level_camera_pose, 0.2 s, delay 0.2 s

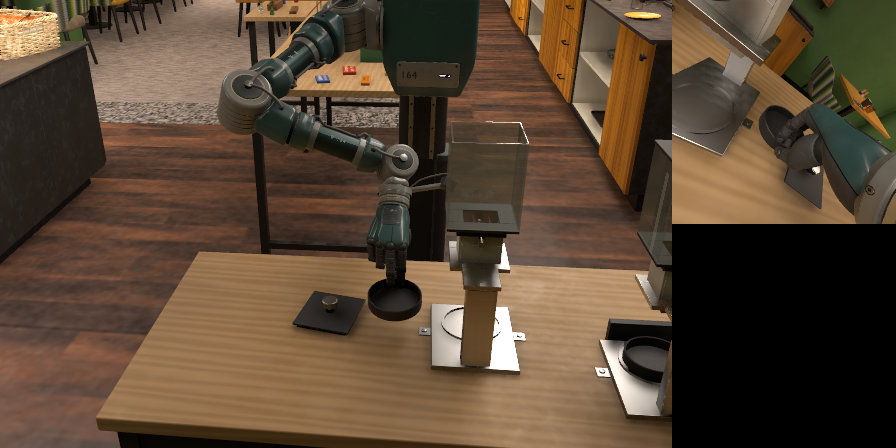R 102 671 1103, -3 99 -14, -17 -14 -97, 0, tips 15 39 124, 24 54 126, 6 55 125, -10 43 56, -22 41 51. Base. Camera 749, -1 45 89, 100 2 0
R525668526497599486483486403000t500500500i500500500m500500500r500500500l500500500 B500500500

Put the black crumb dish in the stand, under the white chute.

R551669533498599486484486402001t502513495i498492497m499494497
